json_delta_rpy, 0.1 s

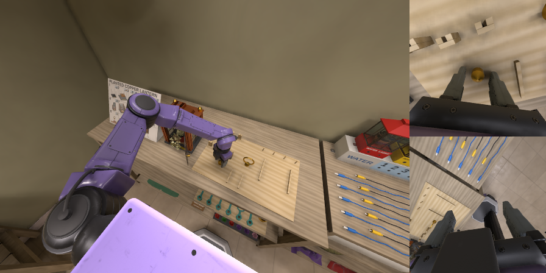R 462 -479 400, 0 0 -100, -71 -71 0, 94. L 498 122 30, 0 0 -100, -54 -84 0, 45. Base. Head 26 50. Camera 120 34 693, 58 28 -77, 44 -90 0

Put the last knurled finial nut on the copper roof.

{}
